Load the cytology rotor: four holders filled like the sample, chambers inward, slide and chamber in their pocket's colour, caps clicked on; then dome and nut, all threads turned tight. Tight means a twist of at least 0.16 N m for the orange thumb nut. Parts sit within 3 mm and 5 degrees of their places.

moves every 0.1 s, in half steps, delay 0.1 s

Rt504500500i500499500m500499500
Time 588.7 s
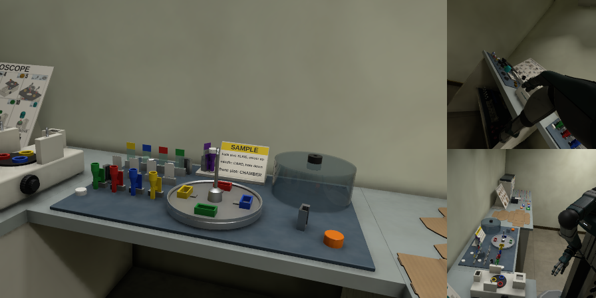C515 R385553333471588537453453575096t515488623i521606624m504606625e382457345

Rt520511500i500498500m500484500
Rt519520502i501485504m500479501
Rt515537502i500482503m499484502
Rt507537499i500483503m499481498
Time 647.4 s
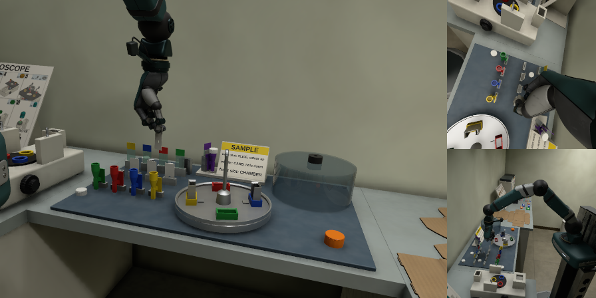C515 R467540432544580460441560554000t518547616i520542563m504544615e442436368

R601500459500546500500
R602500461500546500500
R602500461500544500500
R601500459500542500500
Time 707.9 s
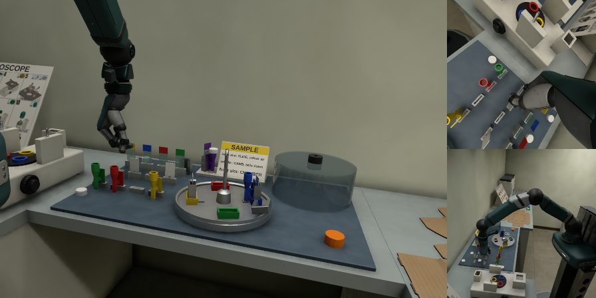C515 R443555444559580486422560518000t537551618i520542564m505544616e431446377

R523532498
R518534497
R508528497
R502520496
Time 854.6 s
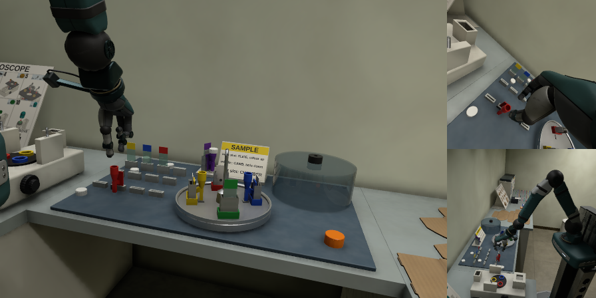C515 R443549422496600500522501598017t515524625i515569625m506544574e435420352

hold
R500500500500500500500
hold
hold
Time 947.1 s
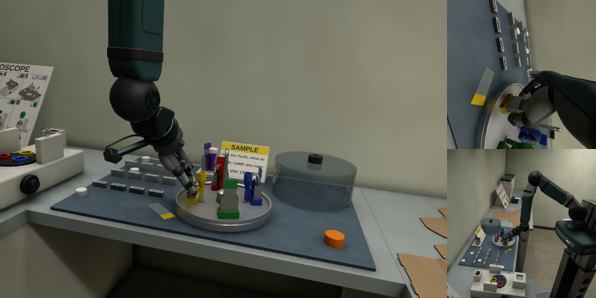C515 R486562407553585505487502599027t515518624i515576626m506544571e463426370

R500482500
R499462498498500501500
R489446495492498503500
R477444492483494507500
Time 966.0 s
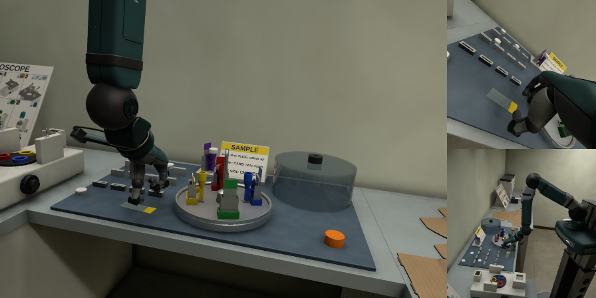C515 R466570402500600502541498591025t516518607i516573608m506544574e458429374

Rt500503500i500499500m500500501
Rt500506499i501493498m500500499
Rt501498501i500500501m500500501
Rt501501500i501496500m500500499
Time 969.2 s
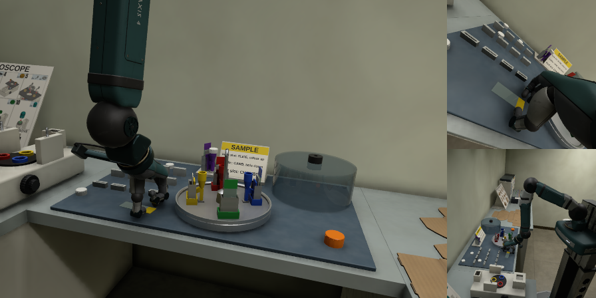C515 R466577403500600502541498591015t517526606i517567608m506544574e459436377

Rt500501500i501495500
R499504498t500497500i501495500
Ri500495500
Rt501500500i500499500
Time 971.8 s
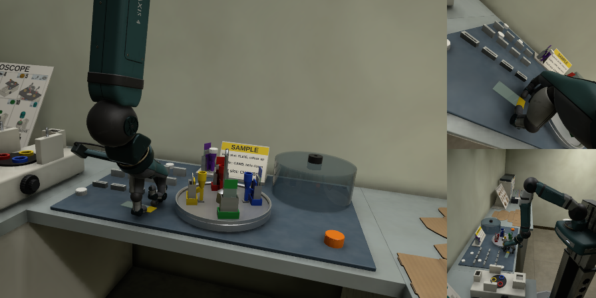C515 R466576402500600502541498591011t517528606i518564608m506545565e459436377

R500482500
R500478500
R500474500
R500470500
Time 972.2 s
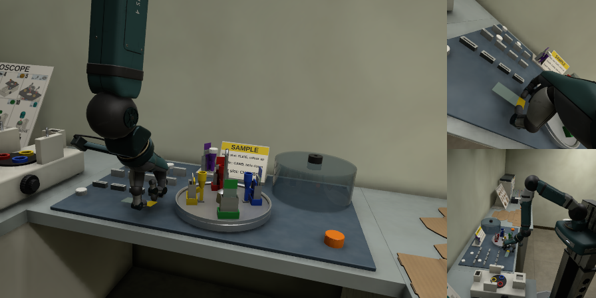C515 R466573402500600502541498591011t517529606i518564608m506545565e458432376

R500468500
R500468500
R500472500
R500482500
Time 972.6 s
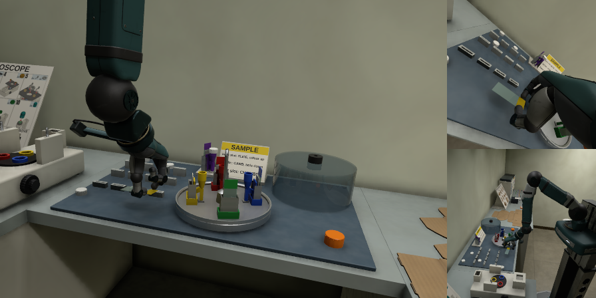C515 R466566402500600502541498591011t517529606i518564608m506545565e457425373

hold
Rt499501499i501495498
hold
hold
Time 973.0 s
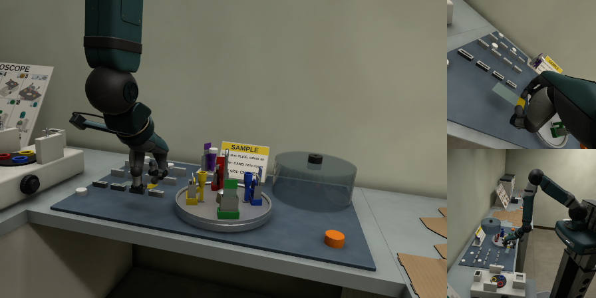C515 R466564402500600501541498591011t517528606i518564608m506545565e457423372

R501486504500496497500
R504470512500492493500
R513466535501482484500
R522470558501472477500
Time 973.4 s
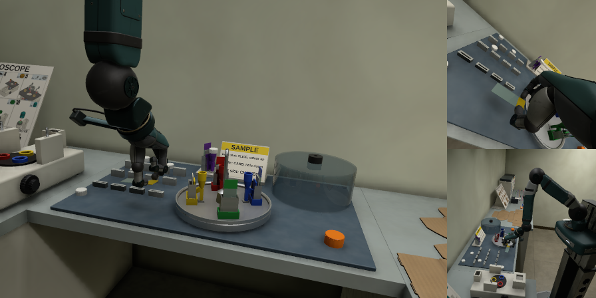C515 R466561403503600502538497592011t517528606i518564608m506545565e456421370

R528478573502464469500
R530486579502460462500
R531494577502458459500
R529500575501458457500
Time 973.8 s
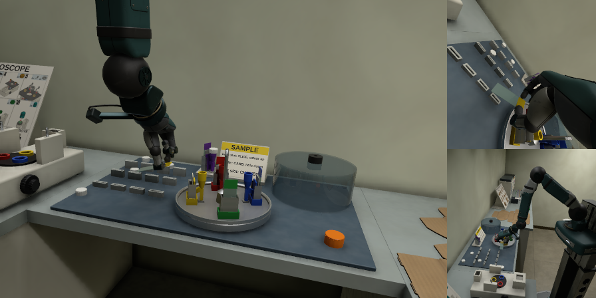C515 R473556418524597506513491599011t517528606i518564608m506545565e454420370

R529502578502460454500
R530504579502462454500
R530508579501466457500
R529512575500472463500
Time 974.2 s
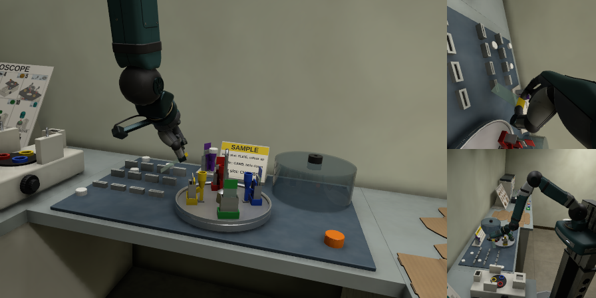C515 R481556435550585517480492598011t517528606i518564608m506545565e454427375

R523520555500480473500
R511526532501490484500
R502518513501496494500
hold
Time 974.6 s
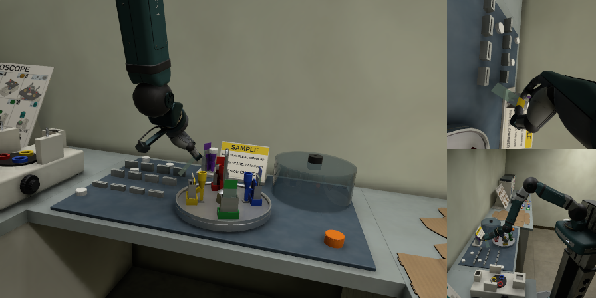C515 R486559447563573526465498593011t517528606i518564608m507545565e455436379

hold
hold
R500500500
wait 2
R496508498504504505500
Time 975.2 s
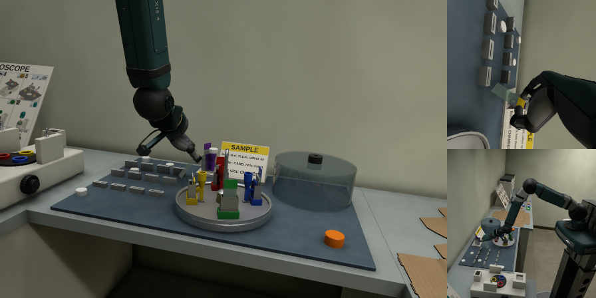C515 R486560448564573526464498593011t517528606i518564608m506545565e455437379

R490514497504506509500
R485506496503504508500
R483494493504502505500
R481488491502500503500
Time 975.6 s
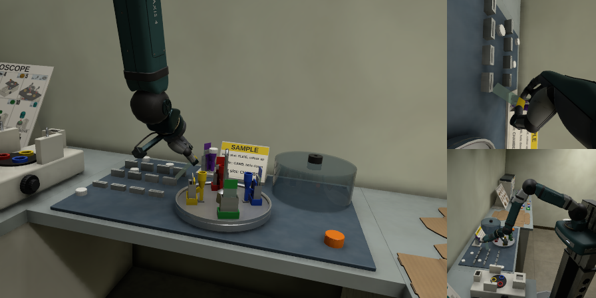C515 R484562447561575526467494594011t517528606i518564608m506545565e455438380

R481486491
R479488491500498503500t501503500i500498500
R480490492t501504501i500497502m500499509
R486494495t501504501
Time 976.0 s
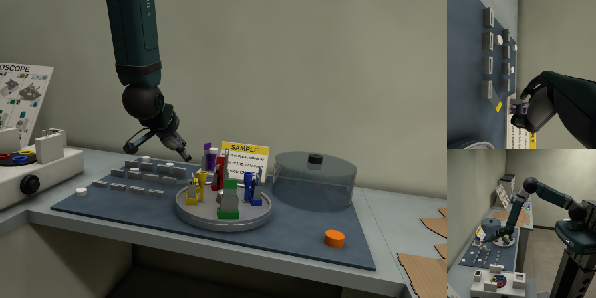C515 R479559445559576527467492594007t517530606i518559606m507545565e453435379

Rt500504501i500496501
Rt500504500i500495500
Ri501495500
Rt500503500i500495500
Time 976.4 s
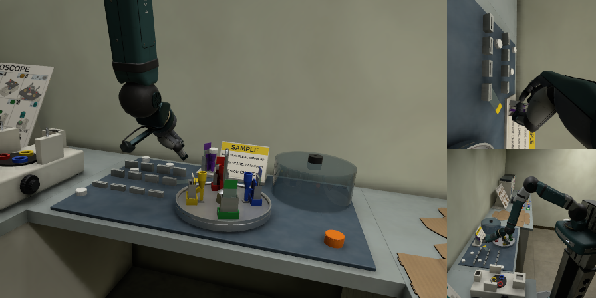C515 R478558445559576528466492594000t517535607i519555608m507544574e452434379

Rt500503500
Rt500503500i500498499
Rt500504499
Rt500505499
Rt500502500
Rt502501502i501498500m499498500
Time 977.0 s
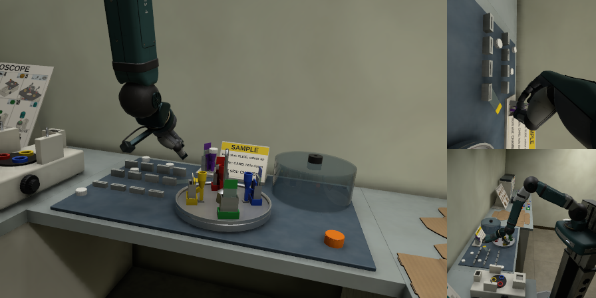C515 R478558445559576528466492594000t517540607i519552608m507544574e452434379

Rt501501502i500500501m499500502
Rt502501502i500503502
Rt502501502i500503502m500501502
Rt502501502i500503502m500501502
Ri500502502m500500502
Rt501501502i500502502
Rt501501502m500500501
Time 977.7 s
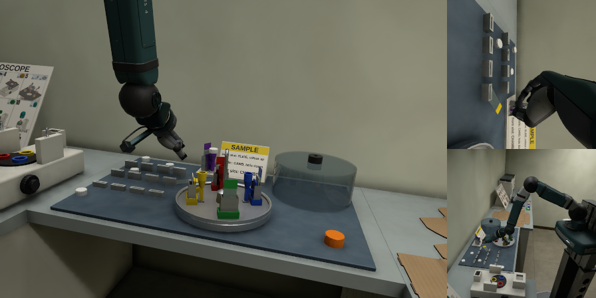C515 R478558445559576528466492594000t520541611i519556612m506544577e452434379

Ri500502501m500500501
Rt501501501i500502501m500500501
Rt501501501
Rt501501502m500499501
Rt501501502
R500496500t506512502i501503504m500498505
R502484499500502503500t507514501i502503504m500498505
R503470498499506508500t506511501i501504504m500498506
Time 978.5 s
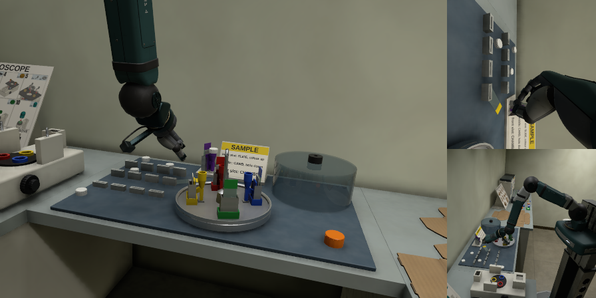C515 R478558445559576528466492594000t523544615i519559614m506542580e452434379

R506470498498516521500t505504501i501504504m500499506
R507478500499528536500t503501501i500504503m500499506
R508484501497536544500t503499501i500504503m500499506
R510486500497540547500t503499501i500504503m500499506
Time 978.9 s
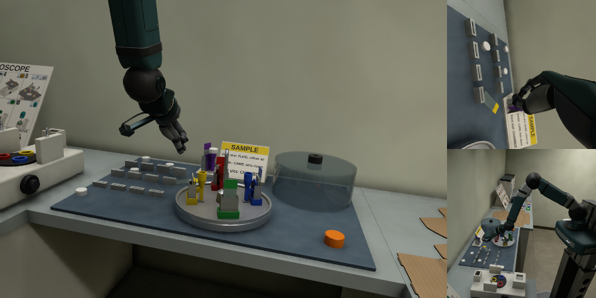C515 R479553444549585520479489597000t530553617i521565620m506540588e452427376

R510490497497544547500t505498501i500504503m500499506
R510492497497544547500t506498501i500504503m500500506
R509494499497546544500t506499500i500505502m500500506
R510498500496546542500t506500499m500500506
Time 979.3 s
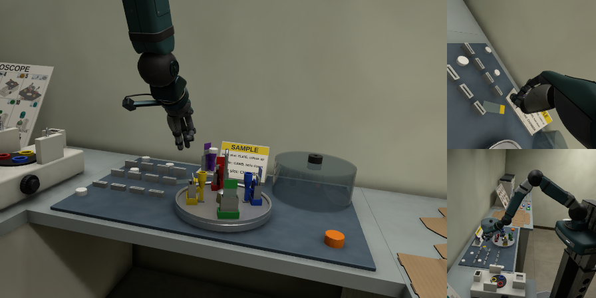C515 R480551443522597507514490599000t535551618i521570624m506539596e454424373

R511498502496548542500t505500499m500501506
R508500501496550540500t504500499m500501506
R507502503496550540500m499501506
R506504505495552538500t501500500m499501506
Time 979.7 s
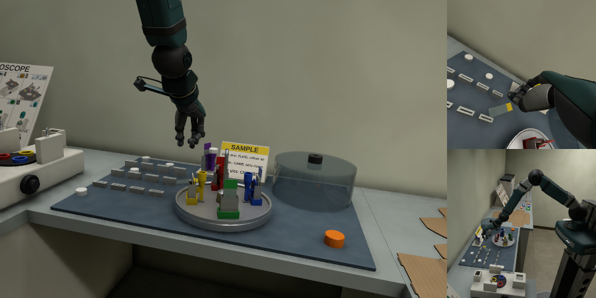C515 R480551443492600502549502587000t541551617i521574625m506540603e456424372

R507506507494552536500m500502506
R506506508495552534500m500502506
R504506509493554532500m500503506
R503508510493556532500m500503505
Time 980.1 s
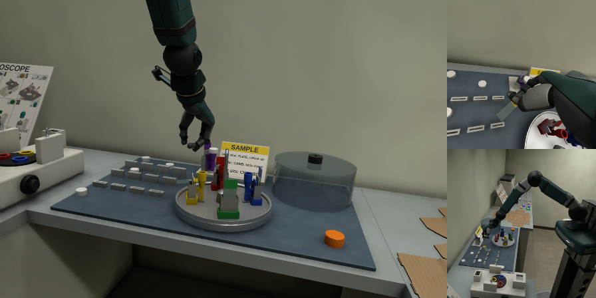C515 R481552445467594506575522563000t542551618i521574625m505542611e457426373

R501512512492556530500
R501514514492552526500m500501501
R502520516494542519500
R502528516497530512500
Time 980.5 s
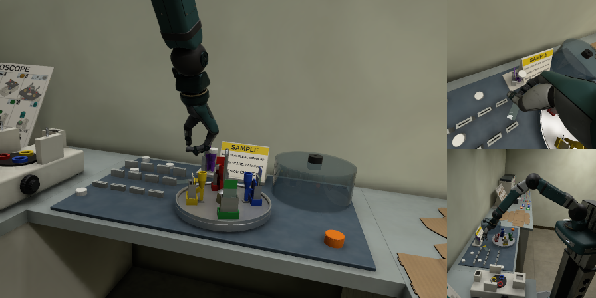C515 R480554448452586518586543528000t542551617i521574625m505545616e458430375

R501538514497516507500
R501540512
R502526506
hold
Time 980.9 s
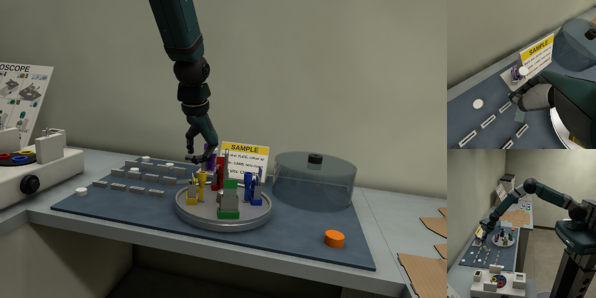C515 R480561452449583523586549514000t542551618i521574625m505545616e459438378

hold
hold
hold
hold
hold
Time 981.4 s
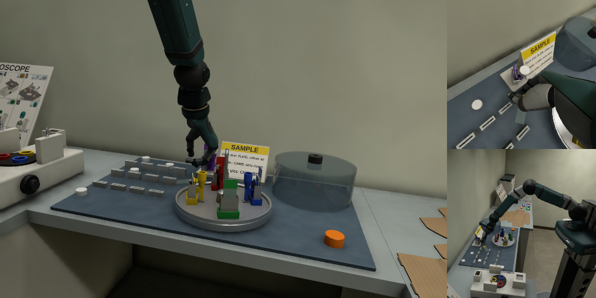C515 R480562452450583523586548514000t542551618i521574625m505545616e459439378

R499512498
R499522498
R500528500
R498526501
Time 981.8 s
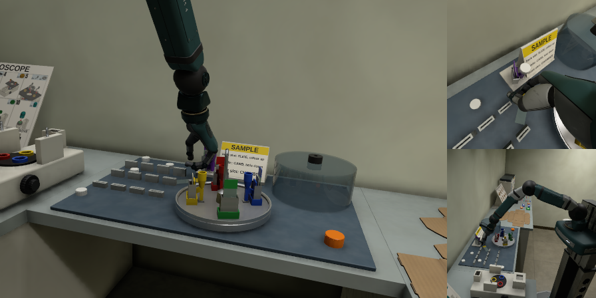C515 R480565452450583523586548514000t542551618i521574625m505545616e459441379

R499524498
R499516498
R498510494501506502500
R495504486502510503500
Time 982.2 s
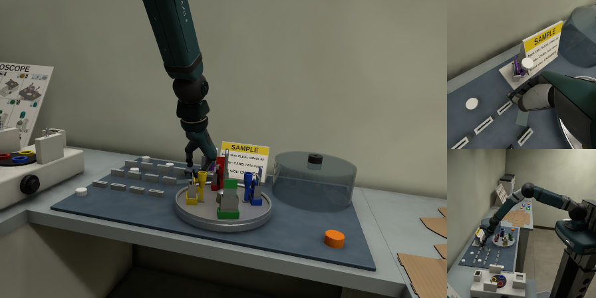C515 R480570451450583523586548514000t542551618i521574625m505545616e459445380

R493502480501512504500
R492502479501514504500i500501501
R492502479501514504500i500502501
R490502480501514504500
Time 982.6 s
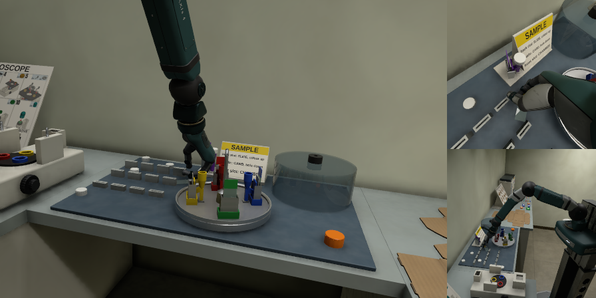C515 R479570448450581529586550507000t542551618i521573625m505545616e459443379

R490502480501514504500i499504501
R490502480501514504500i499504501
R493502480501514504500i498505500
R493504483501512504500
